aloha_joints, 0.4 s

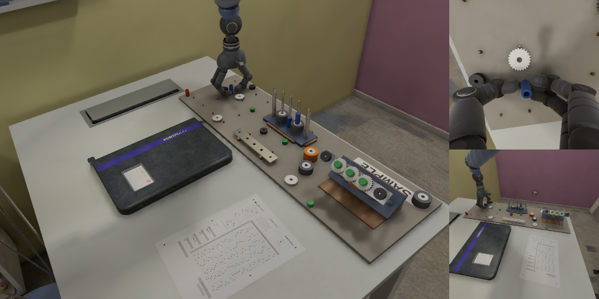R joints 80 44 -107 64 -65 6 -17, 867 -503 20, -2 3 -100, -62 78 4, 19, tips 0 -21 159, 15 20 160, -15 20 160. Torso joints 792. Base. Camera -230 -836 705, 72 25 -65, 27 -96 -7
[1.396, 0.765, -1.875, 1.113, -1.142, 0.098, -0.290, 0.13, 0.000, -0.021, 0.159, 0.015, 0.020, 0.160, -0.015, 0.020, 0.160, 0.792, 0.000, 0.000, 0.000]

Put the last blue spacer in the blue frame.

[1.396, 0.766, -1.875, 1.113, -1.142, 0.098, -0.290, 0.04, 0.000, -0.014, 0.159, 0.015, 0.012, 0.160, -0.015, 0.012, 0.160, 0.792, 0.000, 0.000, 0.000]
